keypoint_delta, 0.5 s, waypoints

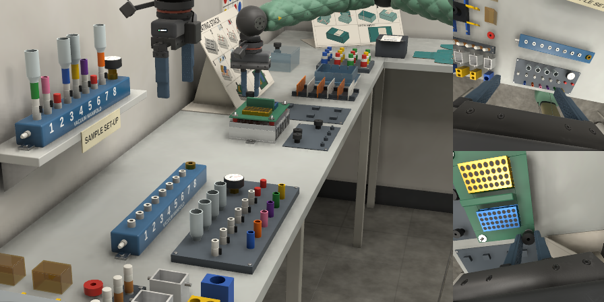R 72 586 2148, 0 100 0, -98 0 21, 25. L -91 349 1340, 0 100 0, 31 0 95, 110. Base. Camera 678, 0 34 94, 100 0 0

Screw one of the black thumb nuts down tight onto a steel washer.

R500500499483499487516499515 L500500500500500500500500500 B500500500
